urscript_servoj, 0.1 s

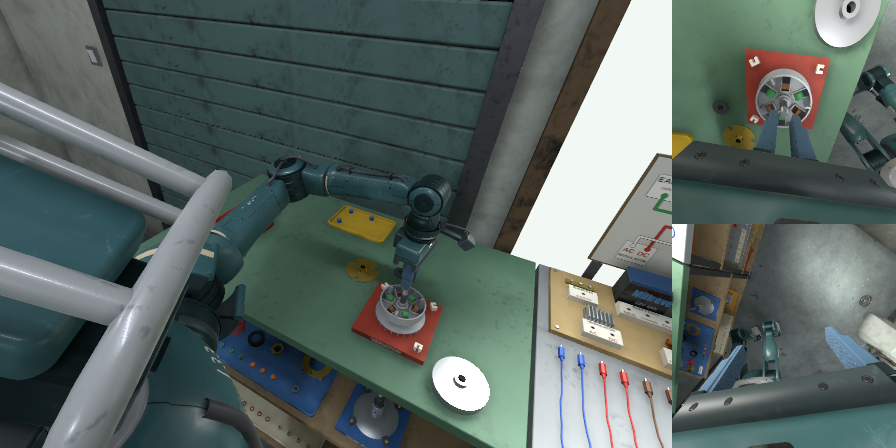R joints -15 133 38 94 -46 101 -151, 384 -317 322, 0 0 -100, 0 -100 0, 110. L joints 107 57 -94 97 101 -99 -5, 465 297 143, 0 0 -100, -72 -70 0, 17. Torso joints 334. Base. Camera 202 -155 633, 17 80 -58, 98 -18 4
servoj([-0.2585, 2.3256, 0.6712, 1.6414, -0.8101, 1.7624, -2.6333]) # right
rq_move(0) # right
servoj([1.8624, 0.9904, -1.6379, 1.6987, 1.7550, -1.7216, -0.0844]) # left
rq_move(215) # left
set_torso([0.334])
set_base([0.000, 0.000, 0.0000])

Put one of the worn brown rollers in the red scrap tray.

servoj([-0.2598, 2.3252, 0.6709, 1.6402, -0.8106, 1.7623, -2.6345]) # right
servoj([1.8586, 0.9585, -1.6363, 1.6711, 1.7553, -1.7198, -0.0543]) # left
set_base([0.000, 0.000, 0.0003])
